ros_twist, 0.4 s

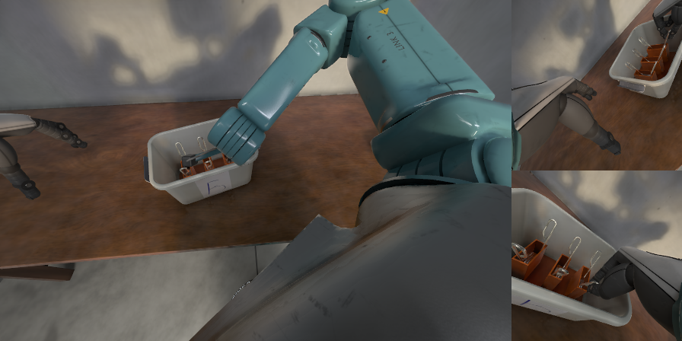R 459 -198 127, 12 -2 -99, 84 -52 11, 0, tips 14 38 125, 17 50 125, 7 44 68. L 565 112 236, 0 0 -100, -71 70 0, 96, tips 15 12 123, 21 -106 124, 4 -106 125. Base. Head -40 54. Camera 171 -47 492, 44 -38 -81, -65 -76 0

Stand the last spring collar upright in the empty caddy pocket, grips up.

right_twist: {linear: {x: 0.000, y: 0.000, z: 0.000}, angular: {x: 0.00, y: 0.00, z: 0.00}}
right_gripper: {position: 0.003}
right_thumb: {thumb_x: 0.001, thumb_y: -0.018, thumb_z: 0.000}
right_index: {index_x: -0.004, index_y: 0.025, index_z: 0.000}
right_middle: {middle_x: 0.000, middle_y: 0.000, middle_z: 0.006}
left_twist: {linear: {x: 0.000, y: 0.000, z: 0.000}, angular: {x: 0.00, y: 0.00, z: 0.00}}
left_gripper: {position: 0.096}
left_thumb: {thumb_x: 0.000, thumb_y: 0.000, thumb_z: 0.000}
left_index: {index_x: 0.000, index_y: 0.000, index_z: 0.000}
left_middle: {middle_x: 0.000, middle_y: 0.000, middle_z: 0.000}
cmd_vel: {linear: {x: 0.000, y: 0.000}, angular: {z: 0.000}}
head: {pan: 0.00, tilt: 0.00}
